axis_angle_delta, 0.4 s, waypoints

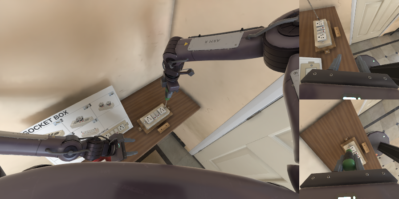R 543 -65 207, 0 0 -100, -96 -28 0, 29. L 275 96 112, 25 -62 -74, -94 -34 -4, 49. Base. Head 4 57. Camera 126 7 772, 55 4 -84, 7 -100 0

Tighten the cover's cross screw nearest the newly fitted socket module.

right position: 0.0 -0.1 -0.4; rotation: 0.00 0.00 -1.00 41.6; gripper: 0.0
left position: 0.0 0.0 0.0; rotation: -0.09 0.49 0.87 0.3
base: 0.0 0.0 0.0
